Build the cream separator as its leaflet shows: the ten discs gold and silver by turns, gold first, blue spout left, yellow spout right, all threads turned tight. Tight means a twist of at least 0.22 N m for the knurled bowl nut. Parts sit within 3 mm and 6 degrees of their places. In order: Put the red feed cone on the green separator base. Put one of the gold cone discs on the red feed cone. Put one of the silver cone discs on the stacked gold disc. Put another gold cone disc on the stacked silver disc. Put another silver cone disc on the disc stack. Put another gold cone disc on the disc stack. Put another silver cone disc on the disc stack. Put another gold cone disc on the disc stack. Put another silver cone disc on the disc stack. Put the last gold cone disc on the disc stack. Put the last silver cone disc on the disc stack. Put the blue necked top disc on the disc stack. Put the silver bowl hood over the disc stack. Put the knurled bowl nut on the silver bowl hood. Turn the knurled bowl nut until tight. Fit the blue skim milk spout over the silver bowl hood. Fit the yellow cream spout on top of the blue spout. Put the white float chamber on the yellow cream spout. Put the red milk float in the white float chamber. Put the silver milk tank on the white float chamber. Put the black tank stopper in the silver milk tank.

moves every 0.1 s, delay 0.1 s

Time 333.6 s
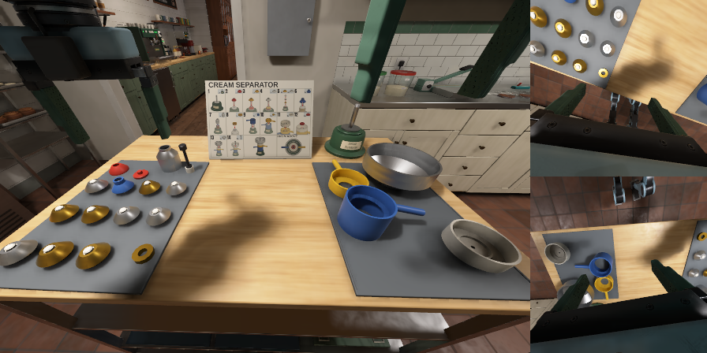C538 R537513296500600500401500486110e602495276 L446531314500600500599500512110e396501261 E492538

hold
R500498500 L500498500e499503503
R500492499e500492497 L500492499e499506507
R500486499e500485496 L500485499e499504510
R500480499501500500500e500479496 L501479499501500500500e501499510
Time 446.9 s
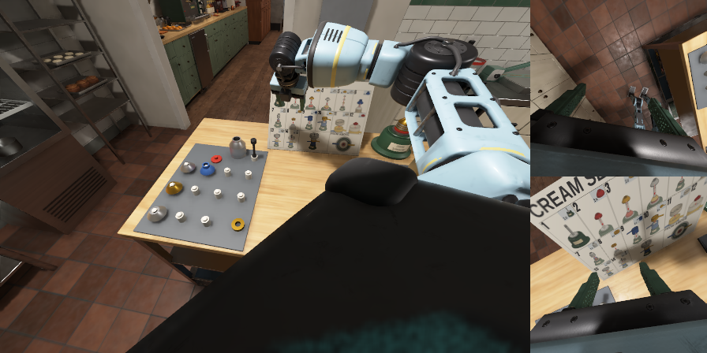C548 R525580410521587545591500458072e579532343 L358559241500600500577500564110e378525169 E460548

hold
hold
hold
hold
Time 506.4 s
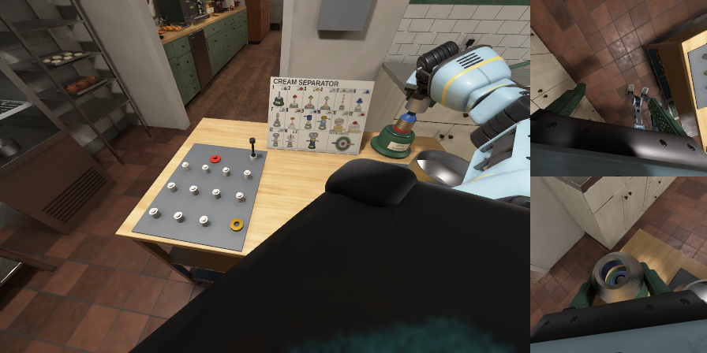C548 R650581420551574544566500425071e617547319 L358558240500600500577500564110e378524169 E460548

R499509500
R499503500
hold
hold
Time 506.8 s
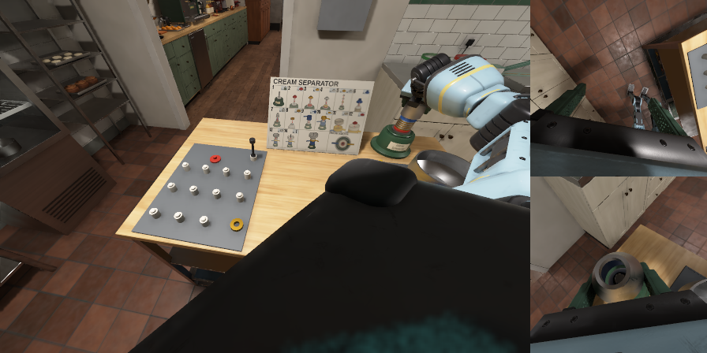C548 R650587420550575544566500425071e617548319 L358558241500600500577500564110e378524169 E460548

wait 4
R501499499
hold
hold
hold
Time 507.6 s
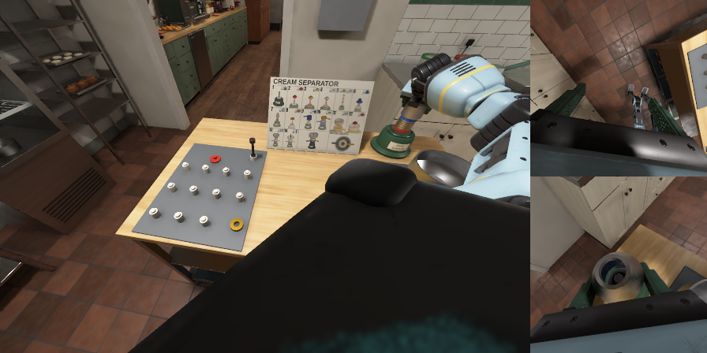C548 R650587420550575544566500425071e617548319 L358558241500600500577500564110e378524169 E460548

R500509500502500501500
R500519500504500503500
R501525499
R501525499
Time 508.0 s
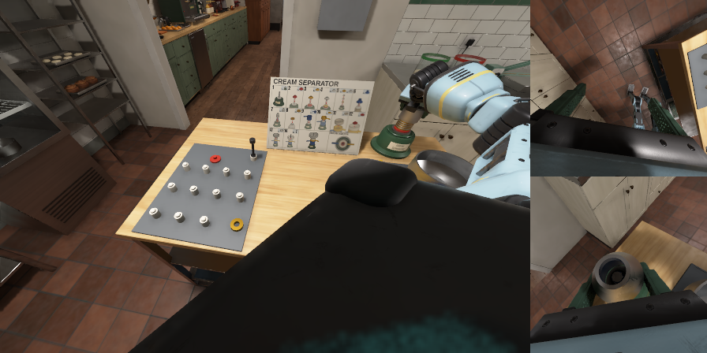C548 R650592420549574546566504425071e618549317 L358558241500600500577500564110e378524169 E460548

R500522500
R500517500
R500511500
R499506500
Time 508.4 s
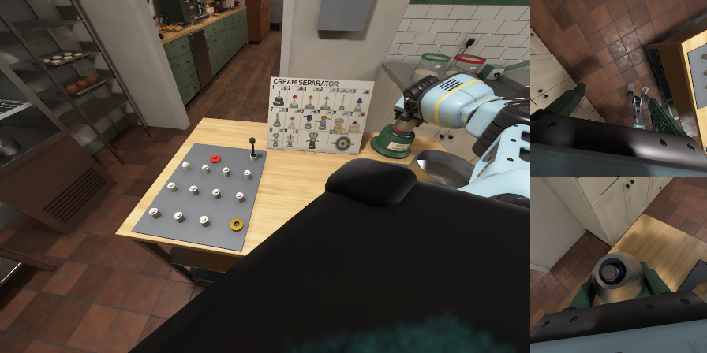C548 R650601420548574546566504425071e618549318 L358558241500600500577500564110e378524169 E460548

R499503500
R500502500
R500502501
R499502501
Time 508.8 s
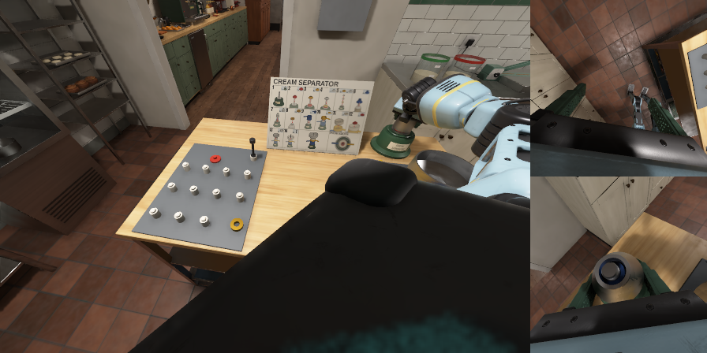C548 R650602420548574547566505425071e618549318 L358558241500600500577500564110e378524169 E460548

hold
R500502501499499500500
R499502501
R499502501499500499500
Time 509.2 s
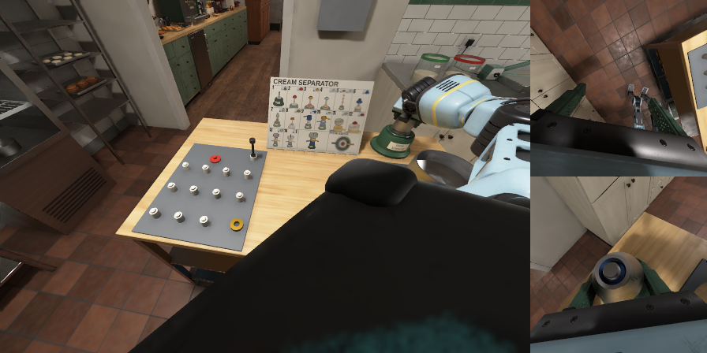C548 R649602421548574547566504425071e617549319 L358558241500600500577500564110e378524169 E460548

R499502502
R499501502499500499500
R499500501
R500500500499500499500
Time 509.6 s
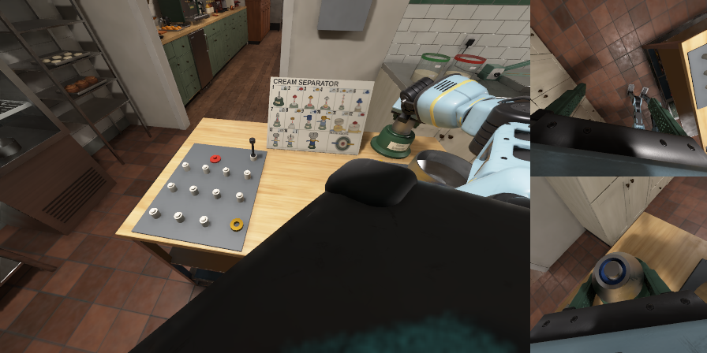C548 R649603421549574545566503425071e617549319 L358558241500600500577500564110e378524169 E460548

R501500499498500499500
R501500498
R501500498499500499500
hold
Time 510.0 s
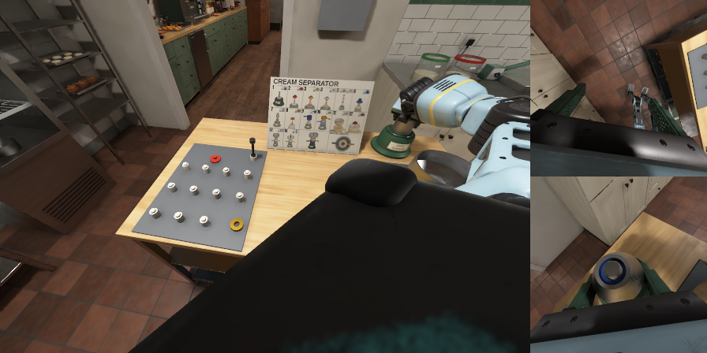C548 R650603420550575544566501425071e616549320 L358558241500600500577500564110e378524169 E460548

hold
hold
R500500500500500500515
hold
hold
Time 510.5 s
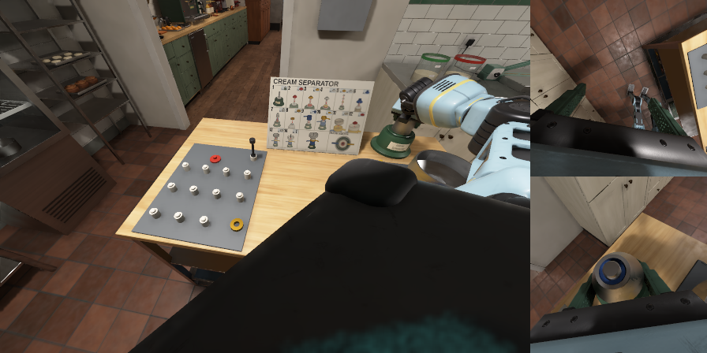C548 R650603420550575544566500425078e616549320 L358558241500600500577500564110e378524169 E460548

hold
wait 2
R500485500
R500468500
R499455500
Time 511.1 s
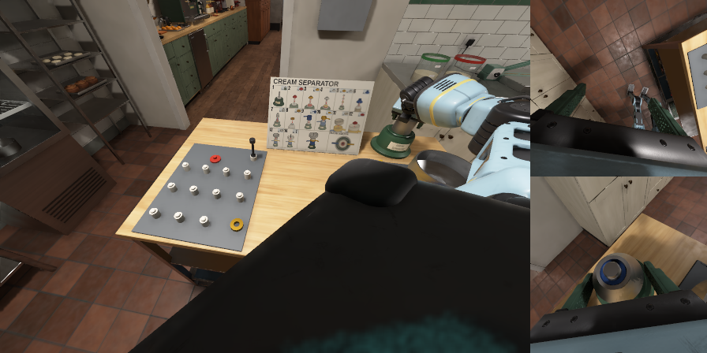C548 R650600420550575544566500425086e617549319 L358558241500600500577500564110e378524169 E460548

R497450499500499500500
R489450497499498501500
R480453493498497502467
R466466489497495503500e503502495
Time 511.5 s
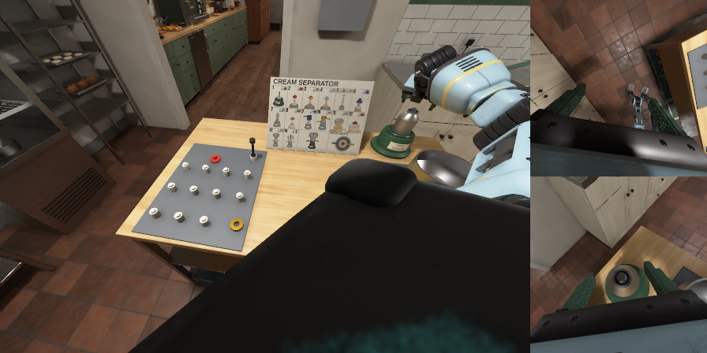C548 R648580419549575544567500426086e618547318 L358558241500600500577500564110e378524169 E460548

R454482485496493503500e505506492
R444499482495491504500e506508491
R438512479494489505500e506507491
R436519478493489506500e504507492
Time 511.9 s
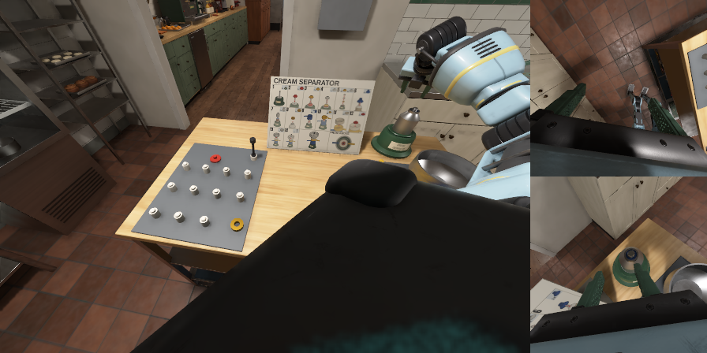C548 R630569413540580545575500434053e621548315 L359557240500600500577500564110e378524169 E460548

R435520477493489506500
R435521476493489505500
R436522474493489505500
R436521473492489505500
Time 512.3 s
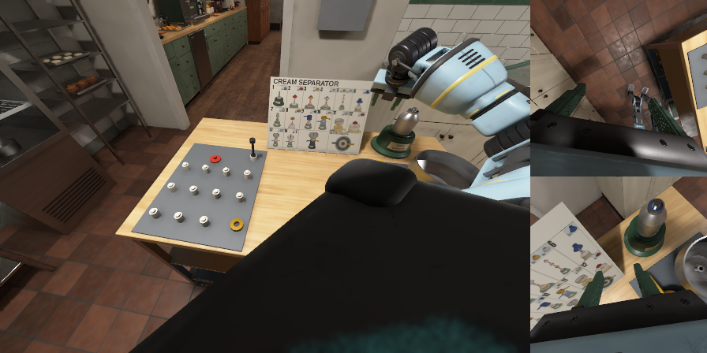C548 R602577403527586543585500447053e622551313 L358557240500600500577500564110e378524169 E460548

R436520471492489504500
R438519469492489504500
R438519467492489504500
R439519465492490503500
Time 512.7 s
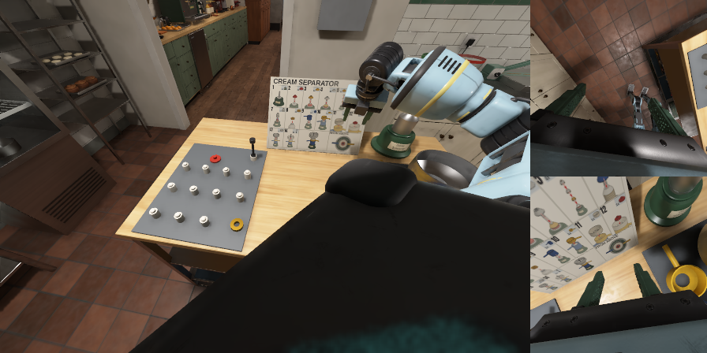C548 R575585391516591538592500461053e620549315 L358557240500600500577500564110e378524169 E460548

R440519463493490503500
R442518462493490503500
R443518461492490502500
R443517460492490502500e475488524
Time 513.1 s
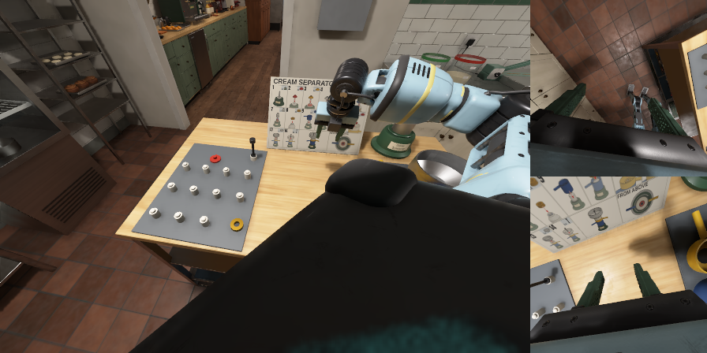C548 R550592375508595531597500476053e614546322 L358557240500600500577500564110e378524169 E460548

R444517459492490502500e471485525
R446516458493491502500e466485525
R448517457493491501500e459488526
R447514456493491501500e455488525
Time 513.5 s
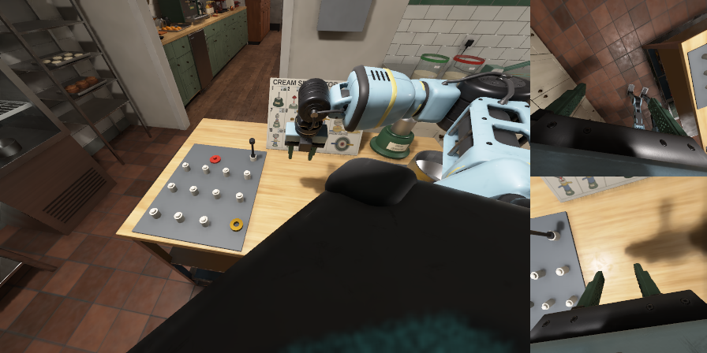C548 R526600358502598521599500490053e601541333 L358558241500600500577500564110e378524169 E460548

R448514456493491501500e449490523
R448514456493491501500e445494521
R449517456493491500500e440498518
R448516456493491500500e435501513
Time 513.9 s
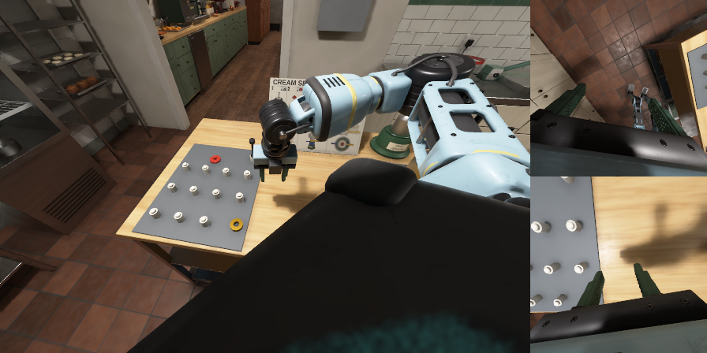C548 R504606339500599512600500503053e579536344 L358558241500600500577500564110e378524169 E460548

R449515458494491500500e436503508
R457519463494492500500e444508503
R466521471495494500500
R479521483497496500500
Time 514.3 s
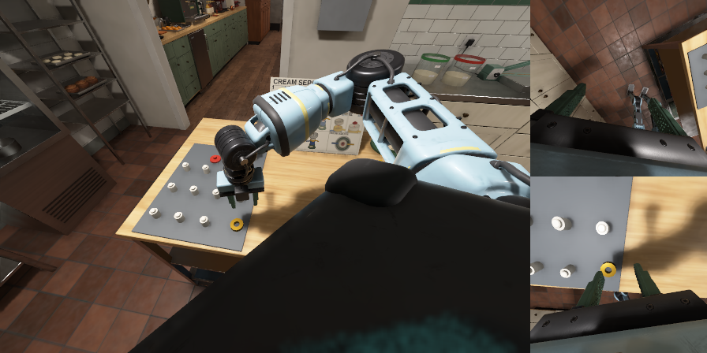C548 R483614321500600503599499516053e552538348 L358558241500600500577500564110e378524169 E460548

R491521492
R497515498
R500508500
R501504500
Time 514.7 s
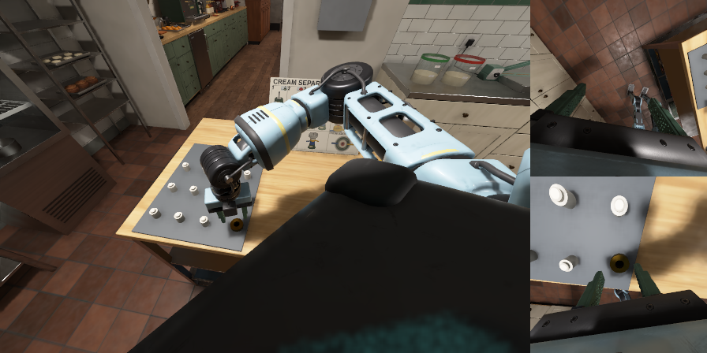C548 R477622316500600500598500520053e543543347 L358558241500600500577500564110e378524169 E460548

hold
R500500500
hold
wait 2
R500510500
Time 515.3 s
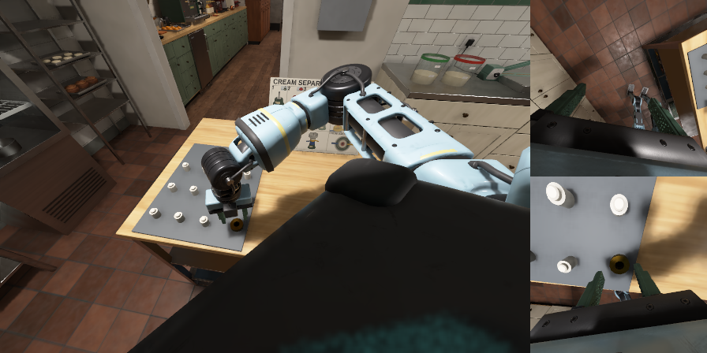C548 R477623316500600500598500520053e543543347 L358558241500600500577500564110e378524169 E460548

R501519500
R501522499
R500518499
R501513499
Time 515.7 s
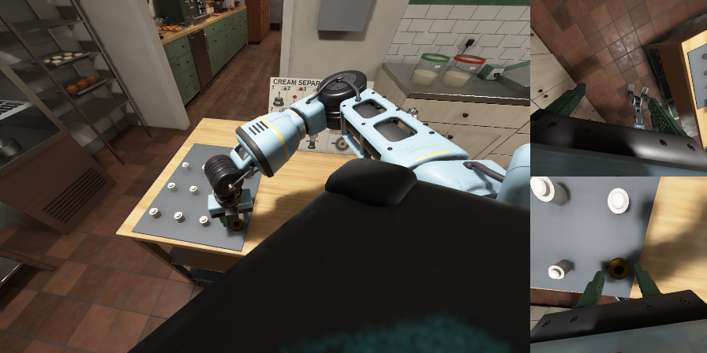C548 R477629316500600500598500520053e543547347 L358558241500600500577500564110e378524169 E460548

R501507500500500500482e498500500
hold
hold
hold
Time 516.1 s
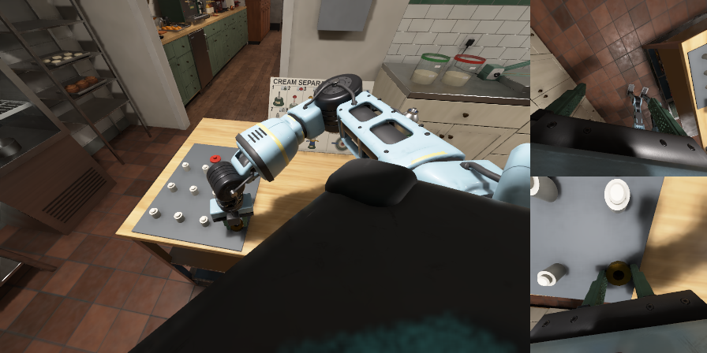C548 R477633316500600500598500520041e542548347 L358558241500600500577500564110e378524169 E460548

hold
R500500500500500500492
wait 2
R499487500
R500474501
R503468508
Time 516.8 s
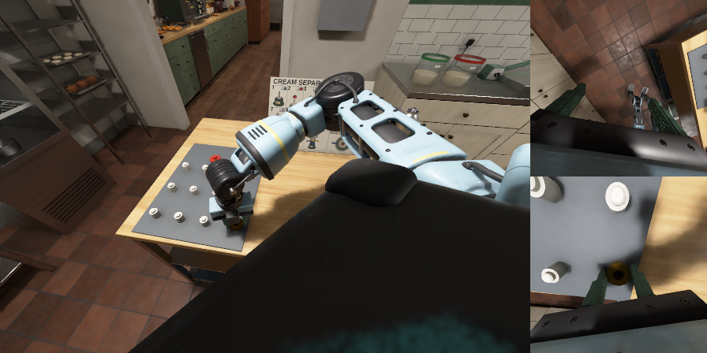C548 R477629316500600500598500520041e542547347 L358558241500600500577500564110e378524169 E460548

R509470516
R514471528
R519472538
R521474544e538487499
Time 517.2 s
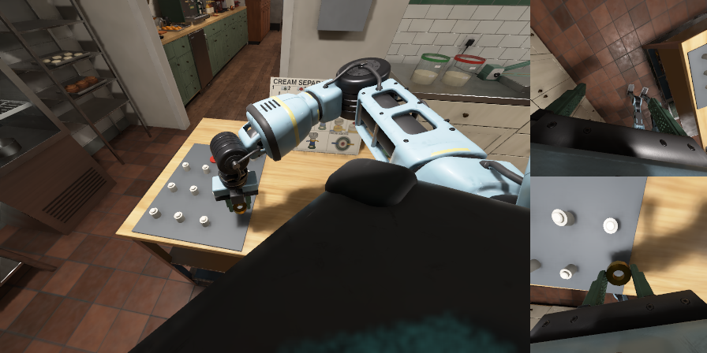C548 R482616325500600500598500520041e551541348 L358558241500600500577500564110e378524169 E460548

R522476545e534489497
R522477544e530493496
R520477542e527492495
R518483535
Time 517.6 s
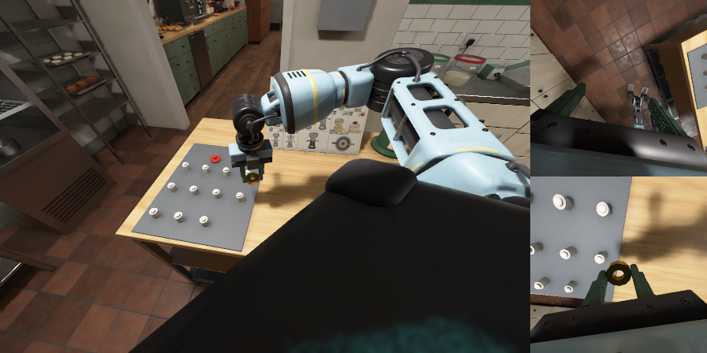C548 R491605344500600500598500520041e566536346 L358557241500600500577500564110e378524169 E460548

R513487527
R508492516
R503495508
R501498503
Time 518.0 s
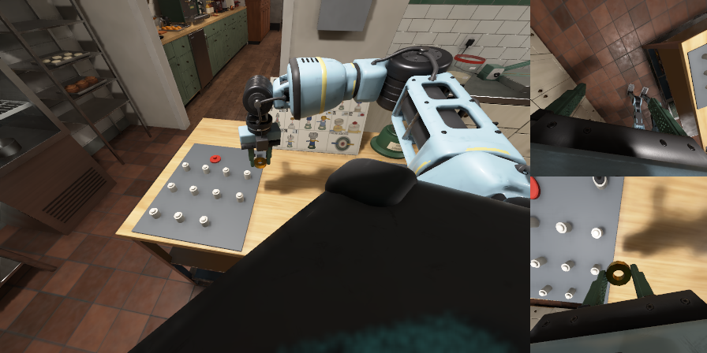C548 R496600354500600500598500520041e572535345 L358558241500600500577500564110e378524169 E460548

hold
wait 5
R500501500
hold
hold
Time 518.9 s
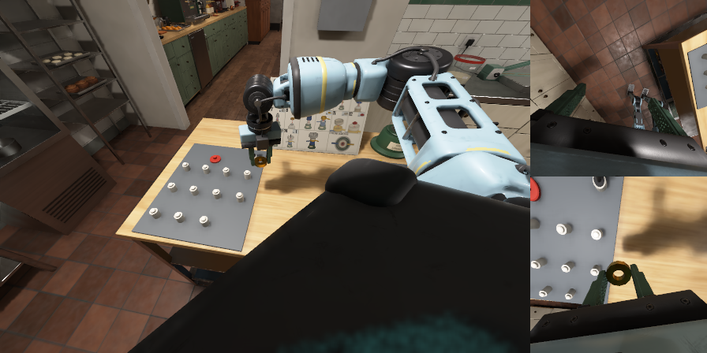C548 R496600355500600500598500520041e572535345 L358558241500600500577500564110e378524169 E460548

hold
B498499501
B492496506
B484491512
B476486519
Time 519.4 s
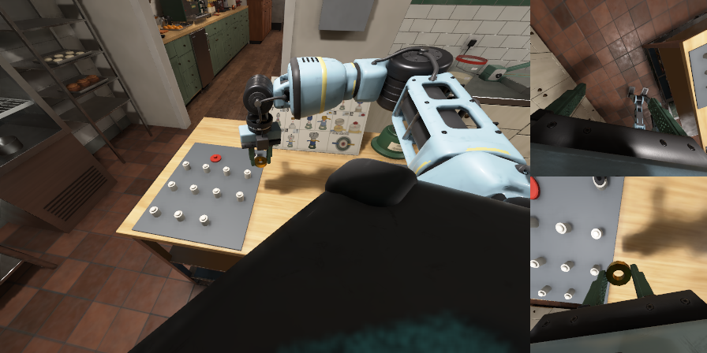C548 R496601355500600500598500520041e573535345 L358558241500600500577500564110e379524169 E460548

B468481525
B461476530
B456473534
B451470539
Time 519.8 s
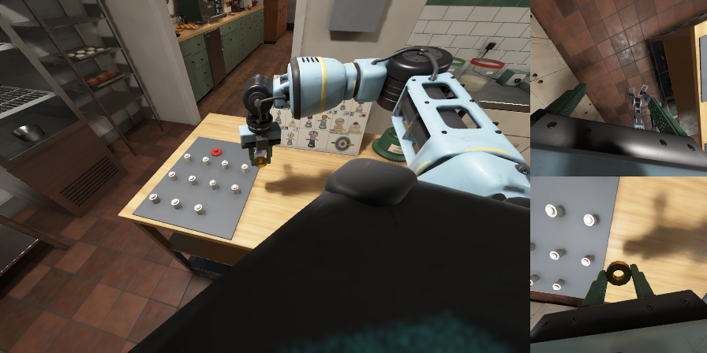C548 R496600355500600500598500520041e572535345 L358558241500600500577500564110e375524172 E460548

B447467542
B444465544
B442465546
B441464547
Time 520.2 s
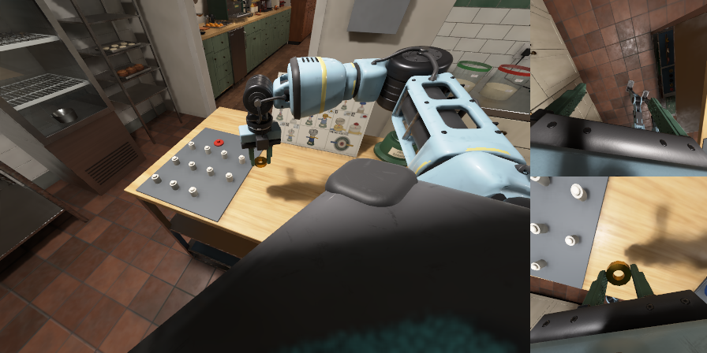C548 R496600355500600500598500520041e572535345 L358558241500600500577500564110e378524169 E460548

B442464546
B444465544
B447467542
B451470539
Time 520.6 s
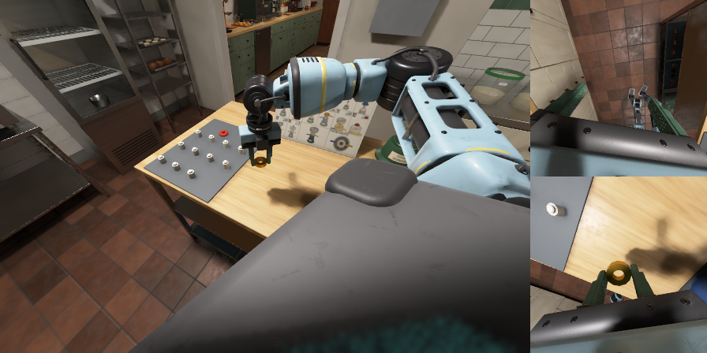C548 R496600355500600500598500520041e571535346 L358558241500600500577500564110e373524173 E460548

B456473535
B461477531
B468481525
B475485519
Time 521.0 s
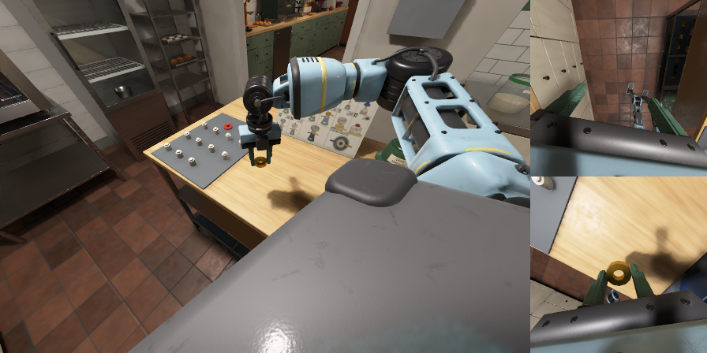C548 R496600355500600500598500520041e572535346 L358558241500600500577500564110e377524169 E460548

B483490513
B492495507
hold
hold
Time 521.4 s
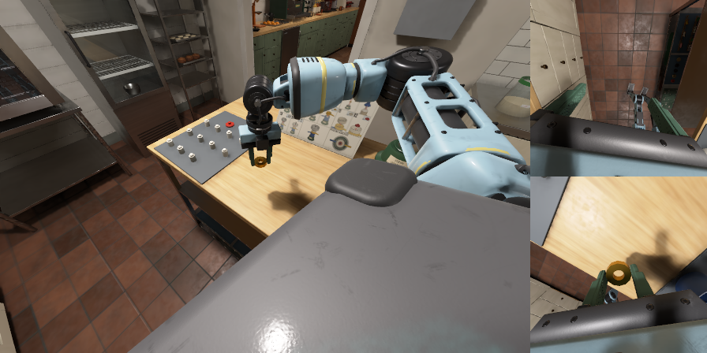C548 R496600355500600500598500520041e572535345 L358558241500600500577500564110e377524169 E460548

hold
hold
R501499499
hold
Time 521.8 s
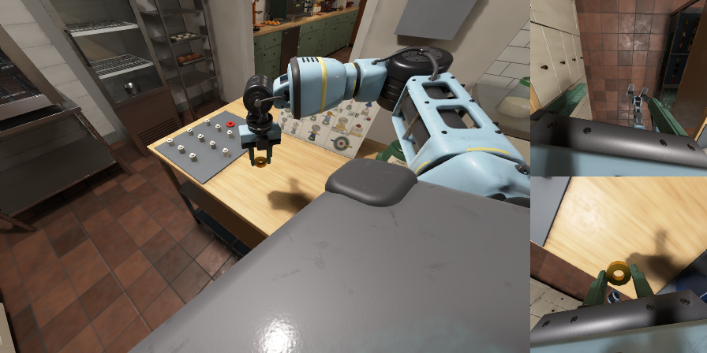C548 R496600355500600500598500520041e572535345 L358558241500600500577500564110e378524169 E460548

hold
hold
hold
R502499501
R514498505500498500500
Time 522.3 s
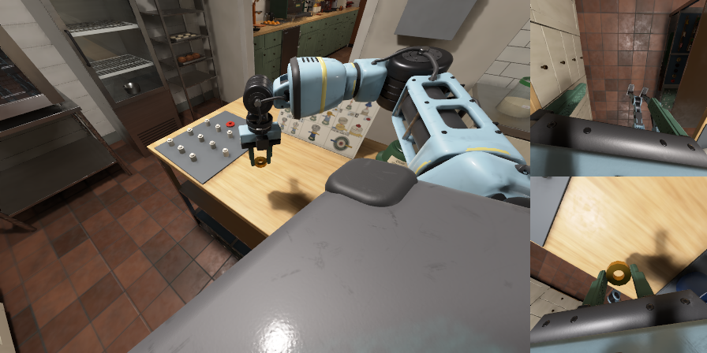C548 R496600355500600500598500520041e572535345 L358558241500600500577500564110e378524169 E460548

R528496511500496500500
R544493517500493500500
R555491521500492500500
R560491522500491500500
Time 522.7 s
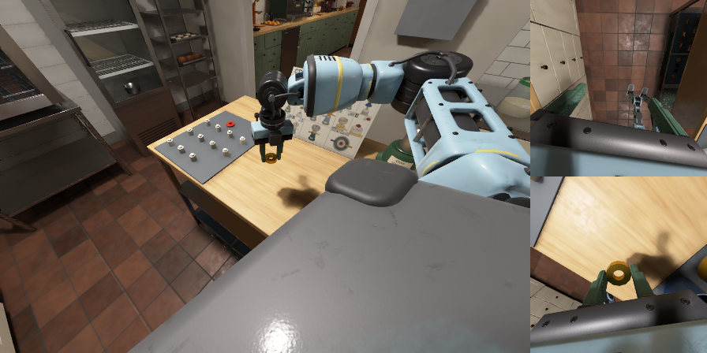C548 R508599359500600500597500526041e583537342 L358558241500600500577500564110e378524169 E460548

R562492521500491499500
R562491520500491499500
R562490519500490499500
R563491517500490499500
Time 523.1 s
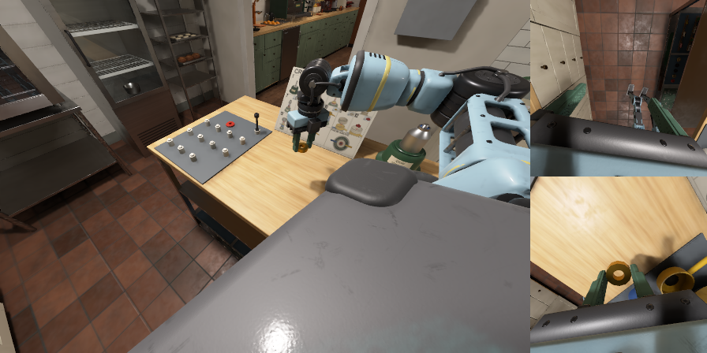C548 R537594369499600500592501540041e606543329 L358558241500600500577500564110e378524169 E460548

R564491516500491499500
R564491514500490499500
R563491513500490499500
R564490512500490499500e517513479 Le499500500
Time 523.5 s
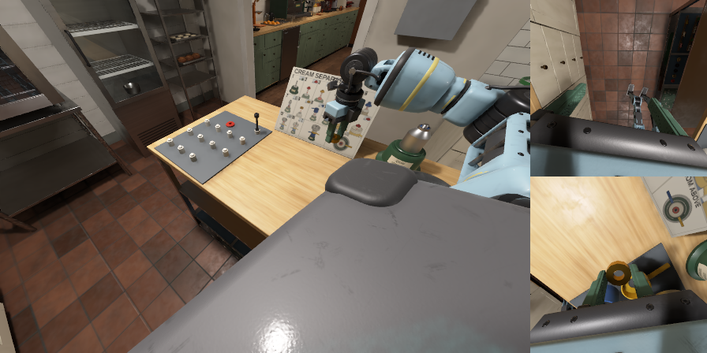C548 R561591375500600500585500552041e615546321 L358558241500600500577500564110e378524169 E460548

R564490510500490499500e514513482
R564491508500490500500e511510485
R565491507500490499500e509507487
R564490506500490499500e506505490
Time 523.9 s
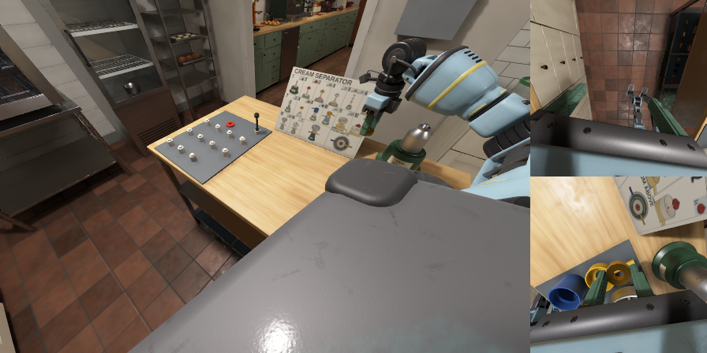C548 R589587380499600500577500564041e622551312 L358558241500600500577500564110e378524169 E460548

R564489504500490499500
R561490502500490499500
R556492501500491499500
R544492501500493499500
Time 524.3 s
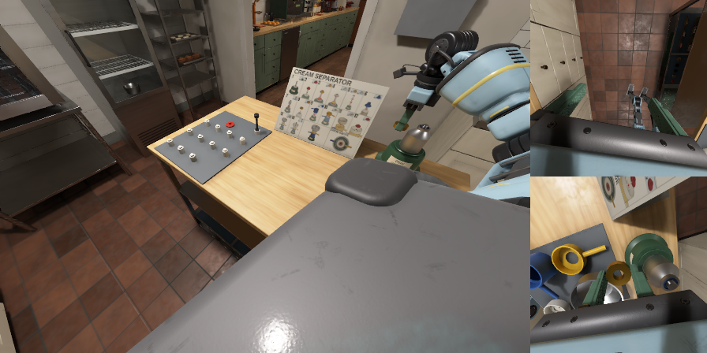C548 R617583382499600500566501575041e624553308 L358558241500600500577500564110e377524169 E460548

R531494500500495499500
R517496501
R508497501500499499500
R502498501500499499500
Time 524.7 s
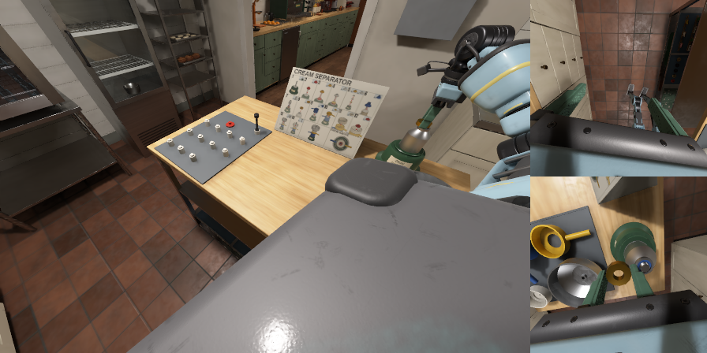C548 R631581381499600500560501580041e624551309 L358558241500600500577500564110e377524169 E460548

hold
R500500501
hold
hold
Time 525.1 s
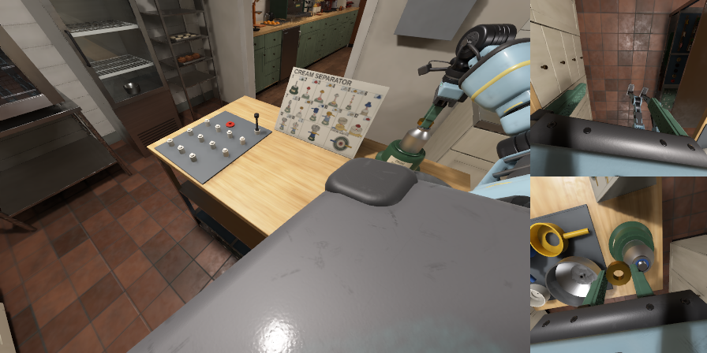C548 R632581382500600500560500580041e624551309 L358558241500600500577500564110e378524169 E460548

hold
R510500508
R520501515
R521503517
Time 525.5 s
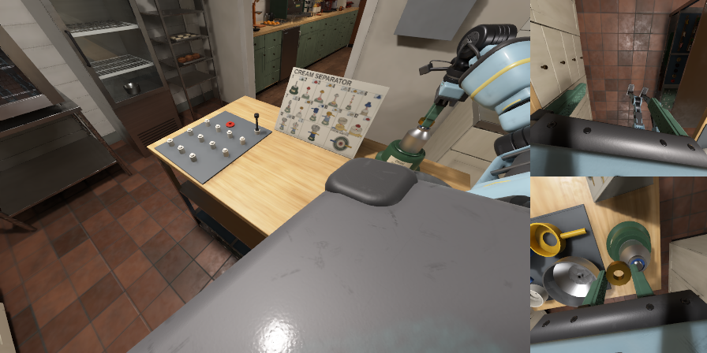C548 R635581384500600500560500580041e623550310 L358558241500600500577500564110e378524169 E460548

R518505515
R511508509
R504510503
R501509500
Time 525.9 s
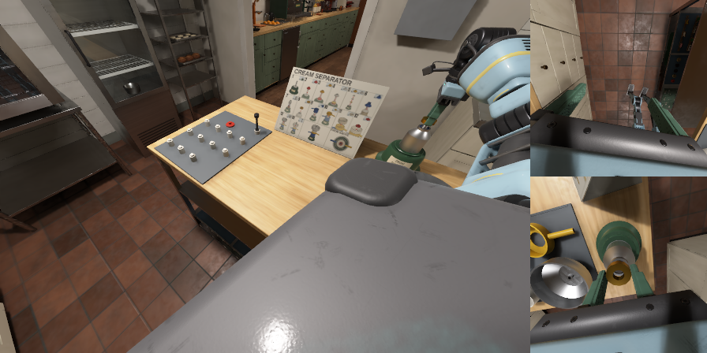C548 R641584389500600500560500580041e618546317 L358558241500600500577500564110e378524169 E460548

R500506500
hold
hold
hold
